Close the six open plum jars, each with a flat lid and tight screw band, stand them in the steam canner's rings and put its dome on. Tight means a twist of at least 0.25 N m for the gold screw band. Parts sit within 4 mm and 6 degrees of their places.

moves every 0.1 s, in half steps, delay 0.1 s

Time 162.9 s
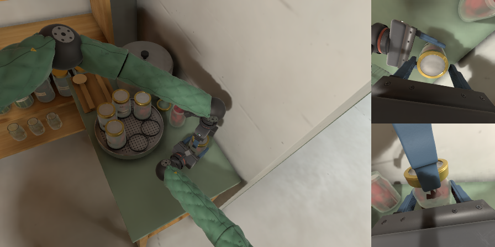C557 R558734377568517571572500431076e575667239 L555721375500600500546500589082e436618376

L496494501502410500460e516510489
L496496501500442500460
L498496498500476500460
L496498499500496500460
L496498501500502500490
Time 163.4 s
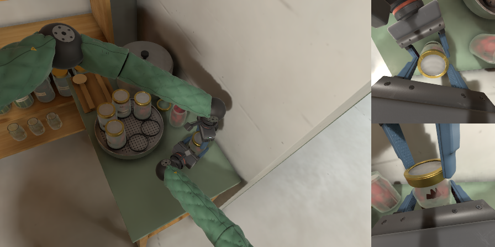C557 R558734378568517571572500431076e575666239 L555721374500600500483500599072e436617376

L496498501500530500490
L496500501502566500490e515518490
L496500501502592500500
L496500501500604500500e515522490
L496500501500608500500
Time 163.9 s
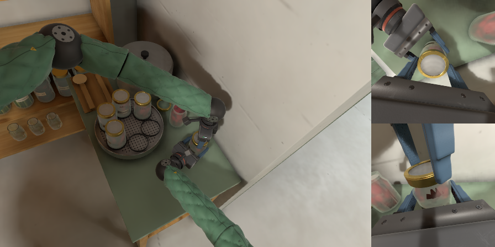C557 R558734378568517571572500431076e575666239 L555721374500600500525500597072e436618376

L496502499500612500500e515522490
L496500499500612500500
L496500499500610500500
L496500499500610500500e513524490
L496500499500610500500
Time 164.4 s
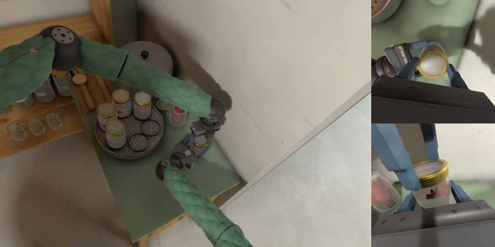C557 R558734378568517571572500431076e575666239 L555722374500600500596500529072e435620376

L496500499500612500500e513518490
L496500501500610500500
L496500501500602500500e515520490
L496500501500588500500
L496500499500572500500
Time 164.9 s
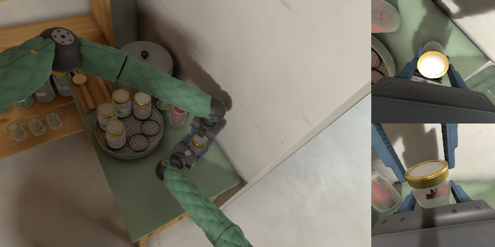C557 R558734378568517571572500431076e575666240 L555722374500600500576500435072e435620376

L494500499500562500500e517520491
L494498501500538500500
L496498501
hold
L496498501502508500500
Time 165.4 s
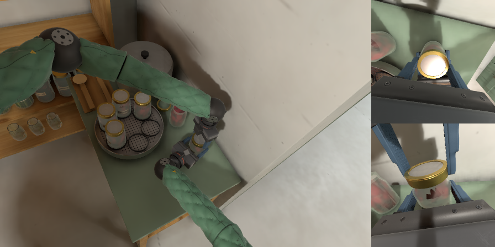C557 R558734377571517569570499428076e574667240 L555722374500600499546499411071e435621376

hold
R498496500500492500520
hold
hold
hold
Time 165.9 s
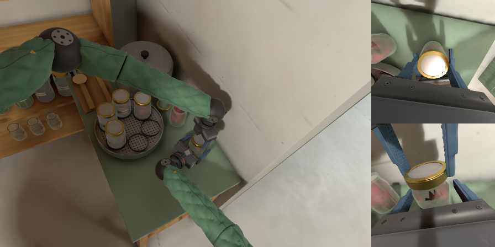C557 R558733377569517570571500430096e575667240 L555722374500600500542500409071e435621376

hold
R496498501 L498482500
L498462500
L498430500
L496404499e502462502
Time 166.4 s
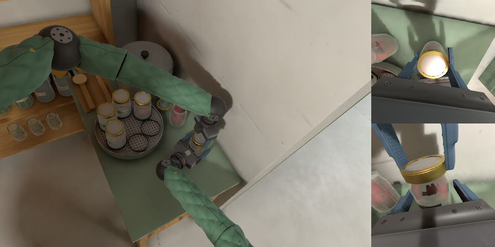C557 R558734378568517571572500431096e575667239 L555718375500600500542500409071e435620377

L495392497e502454502
L497392496e506456499
L488396498e498462502
L476400500e483460507
Re492506511 L445426501500498500500e458472519
